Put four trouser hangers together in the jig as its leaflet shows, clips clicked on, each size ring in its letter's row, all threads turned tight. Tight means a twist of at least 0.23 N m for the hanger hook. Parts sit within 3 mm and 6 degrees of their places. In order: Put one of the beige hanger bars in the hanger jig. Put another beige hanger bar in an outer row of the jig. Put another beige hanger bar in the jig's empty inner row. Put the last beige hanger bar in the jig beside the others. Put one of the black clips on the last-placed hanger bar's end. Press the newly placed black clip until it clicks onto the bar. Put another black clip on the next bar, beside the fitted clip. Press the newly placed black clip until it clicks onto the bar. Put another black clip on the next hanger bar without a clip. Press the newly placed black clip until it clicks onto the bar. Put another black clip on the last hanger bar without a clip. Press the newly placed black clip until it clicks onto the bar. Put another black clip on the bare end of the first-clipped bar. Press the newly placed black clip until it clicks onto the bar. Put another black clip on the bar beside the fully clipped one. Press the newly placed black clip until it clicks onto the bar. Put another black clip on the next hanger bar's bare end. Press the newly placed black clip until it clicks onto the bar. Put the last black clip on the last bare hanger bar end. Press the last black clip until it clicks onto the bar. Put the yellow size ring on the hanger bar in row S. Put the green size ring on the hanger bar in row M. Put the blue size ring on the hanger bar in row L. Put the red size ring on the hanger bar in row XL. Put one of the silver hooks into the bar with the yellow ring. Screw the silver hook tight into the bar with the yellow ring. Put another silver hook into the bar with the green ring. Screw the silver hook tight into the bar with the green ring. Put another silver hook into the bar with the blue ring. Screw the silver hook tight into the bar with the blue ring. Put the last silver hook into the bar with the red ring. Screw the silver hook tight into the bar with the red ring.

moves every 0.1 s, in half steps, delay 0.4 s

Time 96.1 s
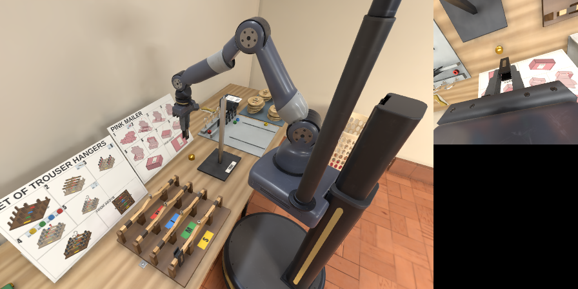C538 R469645462500600500451500413023e532536437

R495504377
R499506374
R499508372497498501500
R501510373
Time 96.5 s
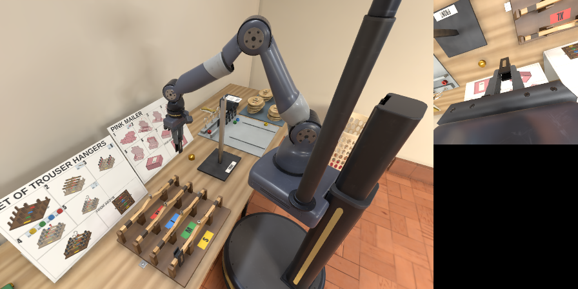C538 R465645435500600500451500413023e531534424

R501510373
R500510374
R500510374
R500510376
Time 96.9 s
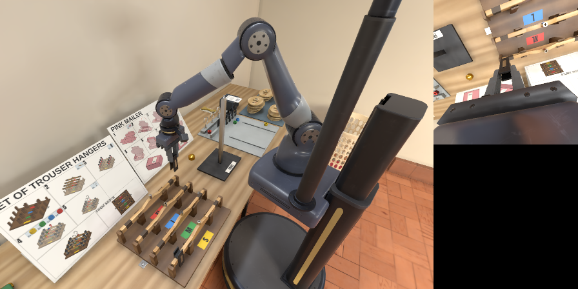C538 R465646407500600500452500412023e530535412

R499508374
R498508376
R495508377
R494518396
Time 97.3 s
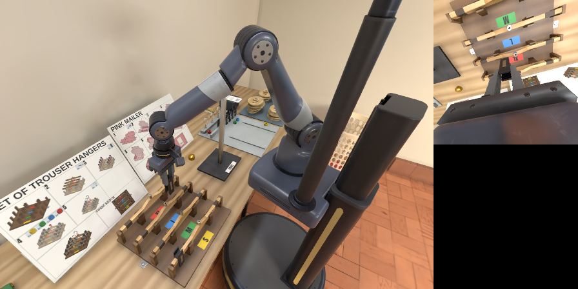C538 R465649380500600500452500412023e529539399

R495530418
R498534454
R498530484
R501518498
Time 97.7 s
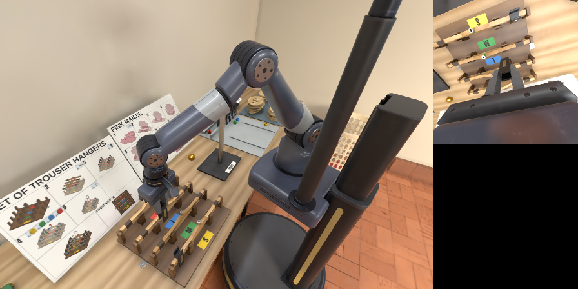C538 R464651353500600500452500412023e526547385

R502504501
hold
hold
hold
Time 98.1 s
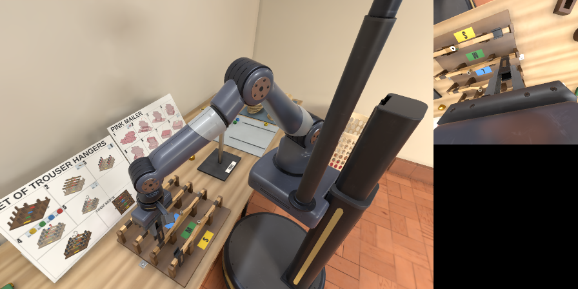C538 R463658344500600500452500412023e524552381

hold
R501498503
R500498504
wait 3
R502506501
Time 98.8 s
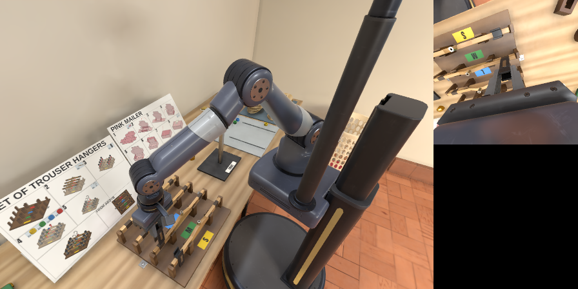C538 R463658345500600500452500412023e524552381

R503512499501500498500
R503516499
R502514501
R501514503
R501518503
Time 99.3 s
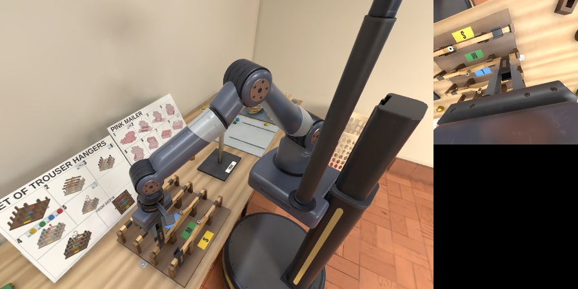C538 R463659345500600500452500412023e524552381

R502526501
R502532501
R502536501
R502536501
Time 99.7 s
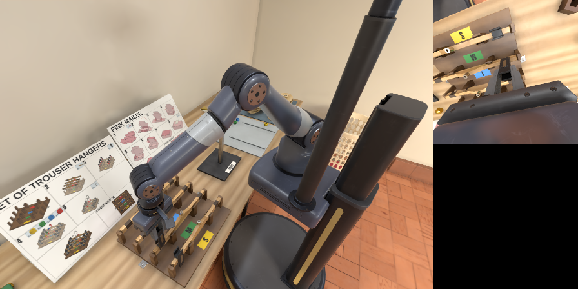C538 R463663345500600500452500412023e522555380

R502532501
R500524500
R501512503
hold
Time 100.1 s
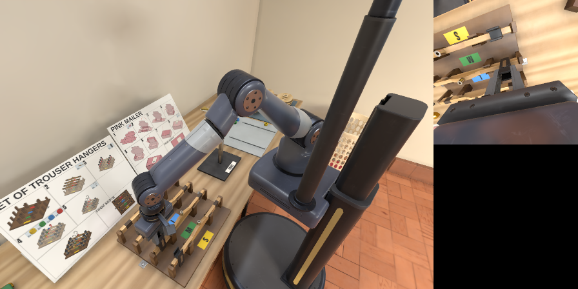C538 R463671345501600500452501412023e520559378

R502498501
hold
hold
hold
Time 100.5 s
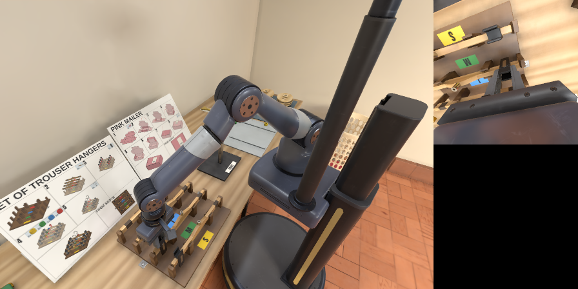C538 R463675345500600500452500412023e519561378

R501498503500500500511
hold
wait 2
R500492500499500502517
R500482500
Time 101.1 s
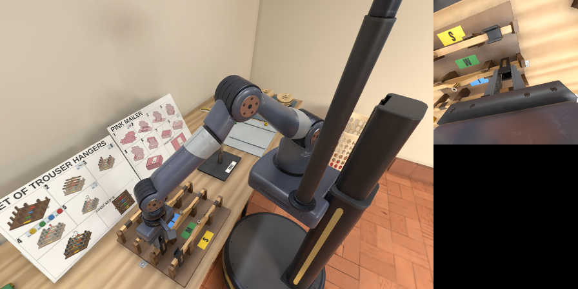C538 R463675345501600500452501412034e519561378

R505474504501500498525
R509470510503500497500
R514474523503500497525
R522480540
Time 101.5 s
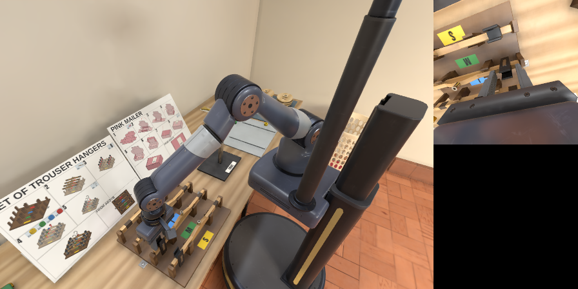C538 R463673345500600500452500412051e519560378

R529492551503500499525
R529500555
R523502544500500500516
R513500521
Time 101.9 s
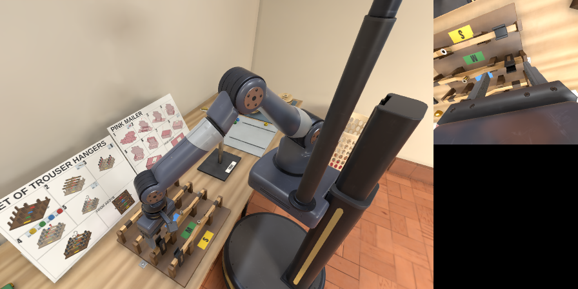C538 R466668349502600502452502412085e521555381

hold
R502500501
R501506503
R501520503
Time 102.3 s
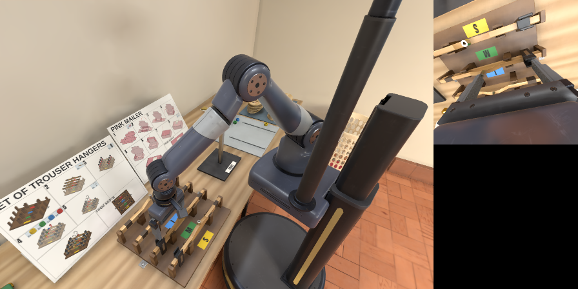C538 R470668358502600502452503412109e523550385

R500524500
R500512500
hold
hold
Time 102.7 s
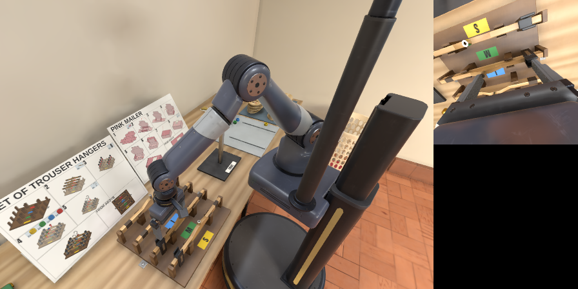C538 R470670358502600502452503412109e522552384

R502496501
R502480505500500500497
R503460525
R505452550500500500494
R508464586
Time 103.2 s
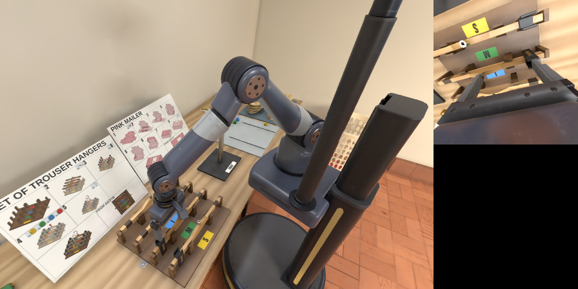C538 R470670358502600502452503412109e522552384

R509482614500500500495
R507490629
R504490630499500502494
R502490629
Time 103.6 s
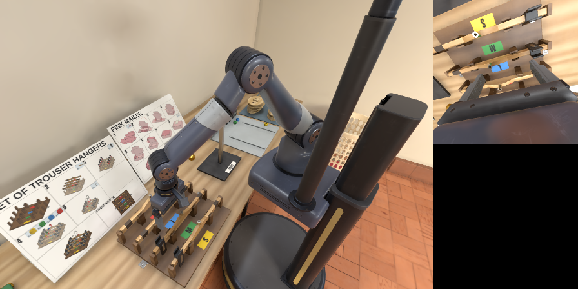C538 R471662368502600502452503412101e525545392

R502488631502500501495
R500488630
R502488631502500501495
R502490631
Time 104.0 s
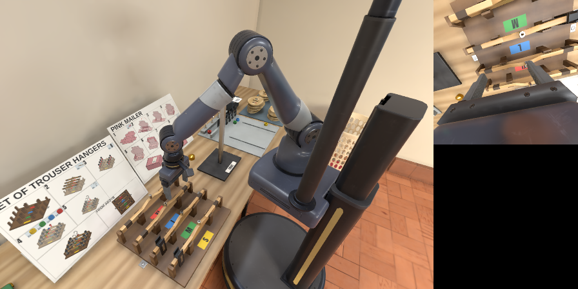C538 R472660396501600501452502412090e526539406

R502490631500500500494
R502490629
R505490628502500501495
R511492628
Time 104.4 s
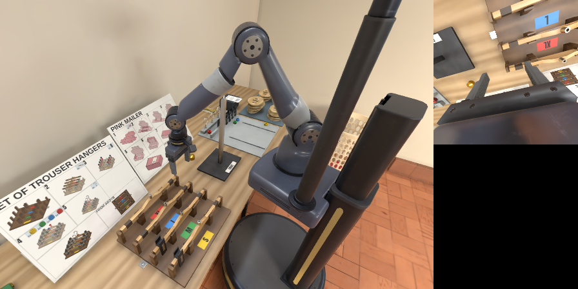C538 R471658424501600501452502412080e528537421

R513492629502500501494
R516494628
R521496626500500500494
R526498626
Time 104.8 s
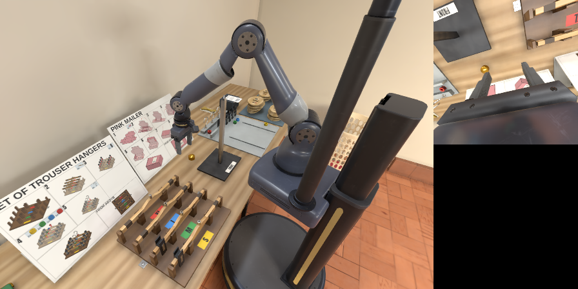C538 R472656451501600501452501412069e529538435

R532500626502500501495
R539504620
R547506621500502500494
R553508617
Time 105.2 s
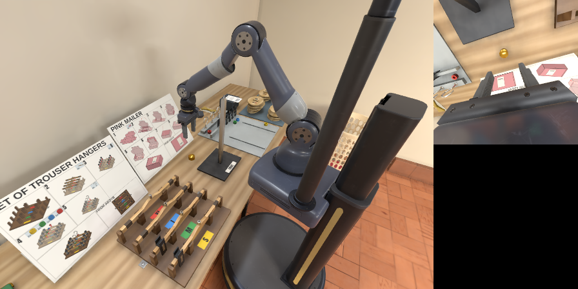C538 R476656479501600500452500412057e531541449

R557510613502500501495
R563512609
R572516604500500500495
R578520598
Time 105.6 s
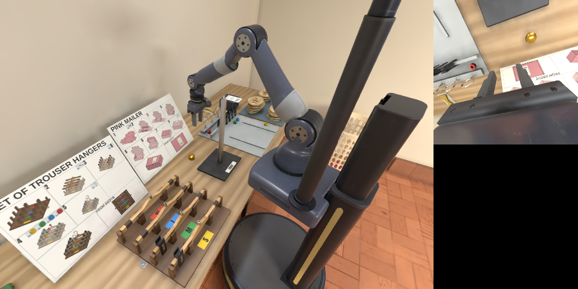C538 R485657505501600499452500412046e535546463

R580522590502500501497
R574528577
R562532559
R542532539
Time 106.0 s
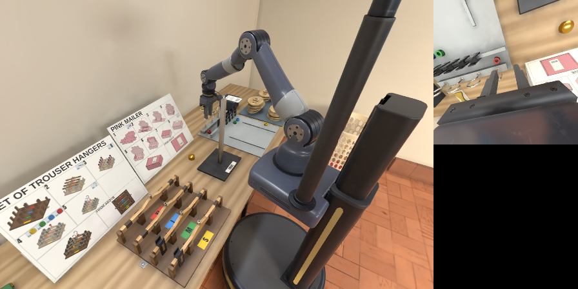C538 R499661529500600499452499412036e541552476

R522526516
R509516504
R503504499
hold
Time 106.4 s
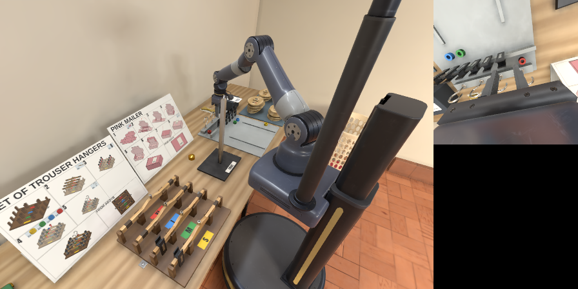C538 R512668542500600500452499412033e547558485

hold
hold
hold
R502498496
hold
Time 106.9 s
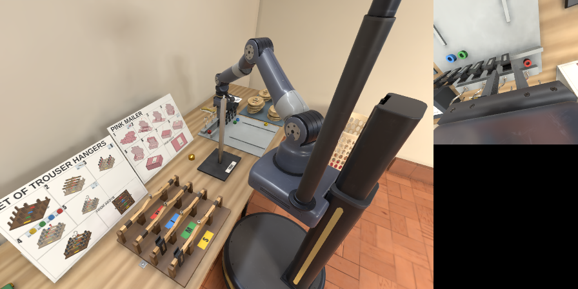C538 R513670543500600500452500412033e547559485

hold
R501498498
hold
R501500498
R501508498
R501518498
R500530500
R500540500
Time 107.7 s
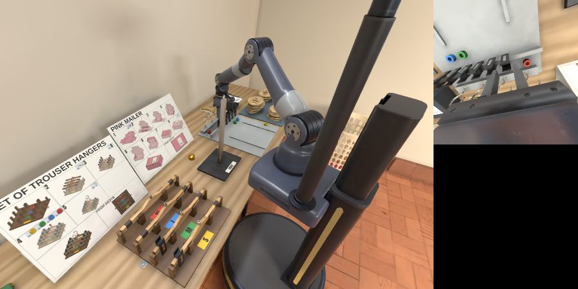C538 R513670542500600500452500412033e547559485

R501536498
R501524498
hold
R503502499
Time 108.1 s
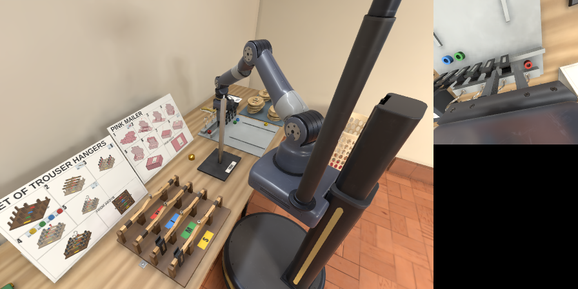C538 R513675542500600500452500412033e546561486

hold
R503498499500500500467
hold
hold
